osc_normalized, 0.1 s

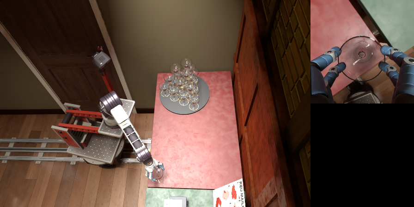R 777 -356 104, 23 -10 -97, -40 -92 0, 77, tips 18 -49 147, 18 44 147, -18 43 147, -18 -44 147. Base. Camera 1168 -876 1852, -27 50 -82, 95 28 -13

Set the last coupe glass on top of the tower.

[0.000, 0.000, 0.007, 0.000, 0.000, 0.000, 0.05, -0.002, 0.011, 0.000, 0.000, -0.011, 0.000, 0.000, -0.008, -0.002, 0.000, 0.016, -0.001, 0.000, 0.000, 0.000]
